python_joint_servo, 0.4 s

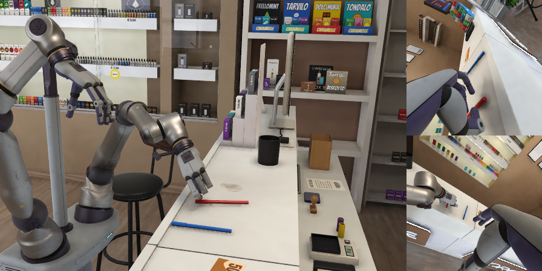R joints -47 -2 60 -43 104 27, 319 -290 273, 0 0 -100, 100 -9 0, 106, tips 16 -12 136, 28 115 137, 5 116 138, -18 116 134. L joints -44 43 69 -33 34 -12, 602 -140 18, 45 13 -88, -45 89 -10, 11, tips 18 -28 113, 25 -74 114, 5 -36 99, -11 -30 88. Camera 940 -1204 516, -30 92 -26, 95 31 2
right.servo_j([-0.824, -0.042, 1.045, -0.752, 1.824, 0.477])
right.gripper.move(0.106)
right.move_thumb(0.016, -0.012, 0.136)
right.move_index(0.028, 0.115, 0.137)
right.move_middle(0.005, 0.116, 0.138)
right.move_ring(-0.018, 0.116, 0.134)
left.servo_j([-0.774, 0.754, 1.212, -0.582, 0.599, -0.214])
left.gripper.move(0.011)
left.move_thumb(0.018, -0.028, 0.113)
left.move_index(0.025, -0.074, 0.114)
left.move_middle(0.005, -0.036, 0.099)
left.move_ring(-0.011, -0.030, 0.088)

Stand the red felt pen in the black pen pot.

left.servo_j([-0.763, 0.755, 1.271, -0.625, 0.544, -0.168])
left.gripper.move(0.003)
left.move_thumb(0.018, -0.033, 0.113)
left.move_index(0.025, -0.069, 0.114)
left.move_ring(-0.011, -0.030, 0.089)
